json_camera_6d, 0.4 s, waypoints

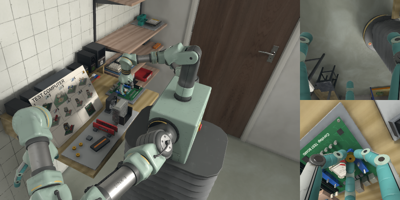R -170 -55 1633, -11 79 60, -99 -10 -6, 16, tips 0 -15 147, 14 9 147, -14 9 146. L -337 244 782, -11 79 60, 9 -59 80, 142, tips 0 82 147, 71 -41 147, -71 -41 147. Base. Camera 1011, 12 -79 -60
{"right": {"position": [-0.170, -0.055, 1.633], "rotation": [-0.007, 0.606, -0.795, -0.993, -0.096, -0.064], "gripper": 0.016, "thumb": [0.000, -0.015, 0.147], "index": [0.014, 0.009, 0.147], "middle": [-0.014, 0.009, 0.146]}, "left": {"position": [-0.337, 0.244, 0.782], "rotation": [-0.989, -0.146, 0.003, 0.090, -0.594, 0.799], "gripper": 0.142, "thumb": [0.000, 0.082, 0.147], "index": [0.071, -0.041, 0.147], "middle": [-0.071, -0.041, 0.147]}, "base": [0.000, 0.000, 0.000]}

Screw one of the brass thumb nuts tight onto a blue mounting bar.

{"right": {"position": [-0.170, -0.056, 1.631], "rotation": [0.800, 0.434, -0.414, -0.589, 0.437, -0.680], "gripper": 0.020, "thumb": [0.000, -0.018, 0.147], "index": [0.016, 0.009, 0.147], "middle": [-0.015, 0.009, 0.146]}, "left": {"position": [-0.337, 0.244, 0.782], "rotation": [-0.989, -0.146, 0.003, 0.090, -0.595, 0.799], "gripper": 0.142, "thumb": [0.000, 0.082, 0.147], "index": [0.071, -0.041, 0.147], "middle": [-0.071, -0.041, 0.147]}, "base": [0.000, 0.000, 0.000]}
